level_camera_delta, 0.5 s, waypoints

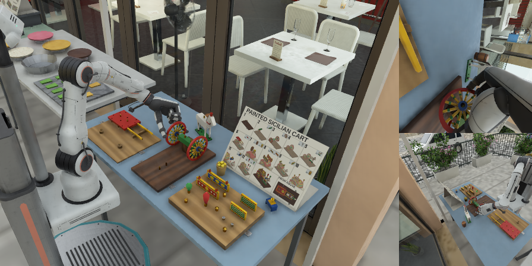R -88 975 1350, 46 55 -70, 70 26 67, 86, tips 22 -6 177, 22 139 179, 9 64 89, -15 61 79, -31 60 72. Base. Camera 1048, 2 59 81, 100 -3 0

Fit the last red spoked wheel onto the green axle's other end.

R515500483500500500485t501518503i500483503m500499500r500500500l501499500
